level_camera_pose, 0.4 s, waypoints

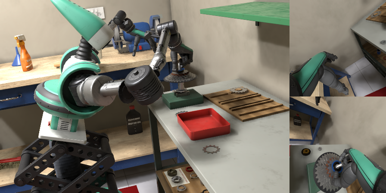R 109 353 1317, -1 100 1, 54 -1 84, 21, tips 17 21 106, 17 71 108, 6 44 70, -10 40 61, -21 40 55. L -40 332 1696, 0 100 -1, -97 0 -23, 96, tips 15 12 123, 21 -106 124, 4 -106 125, -13 -107 122, -28 -104 102. Base. Camera 1315, -4 32 95, 99 12 0
R527588579499600501554499584021t500500500i500500500m500500500r500500500l500500500 L490583674500600499403500477096t500500500i500500500m500500500r500500500l500500500 B500500500

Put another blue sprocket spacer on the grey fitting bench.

R526578579500600500553500585006t500503499i500496499m500500496r500501496l500501497 L490583674500600500403500477096
